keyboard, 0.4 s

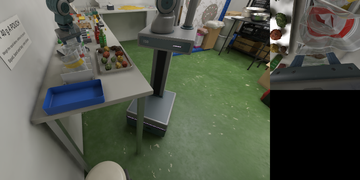R -354 291 703, -10 96 26, -71 12 -69, 63. Base. Camera 1236, 0 66 75, 100 0 0

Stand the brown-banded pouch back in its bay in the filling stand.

> d1 w1
